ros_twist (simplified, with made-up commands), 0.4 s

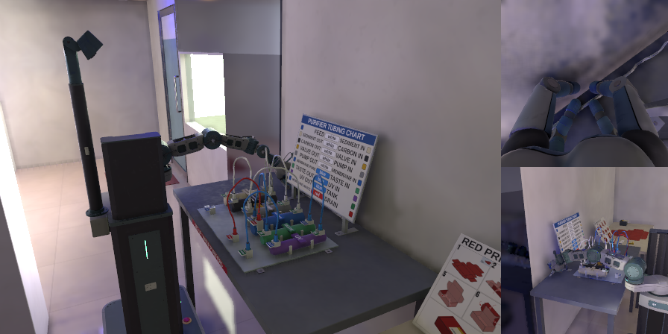R -50 -825 25, -44 -60 -67, -29 80 -52, 31, tips 0 -24 158, 25 0 158, 0 26 158, -23 0 157. Base. Camera -1597 119 728, 87 -37 -32, -40 -92 -2

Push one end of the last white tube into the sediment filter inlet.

twist: {linear: {x: 0.003, y: 0.005, z: -0.009}, angular: {x: 0.00, y: 0.00, z: 0.00}}
gripper: {position: 0.000}
thumb: {thumb_x: 0.000, thumb_y: 0.036, thumb_z: -0.013}
index: {index_x: -0.053, index_y: 0.000, index_z: -0.022}
middle: {middle_x: 0.000, middle_y: -0.049, middle_z: -0.021}
ring: {ring_x: 0.050, ring_y: 0.000, ring_z: -0.022}
cmd_vel: {linear: {x: 0.000, y: 0.000}, angular: {z: 0.000}}
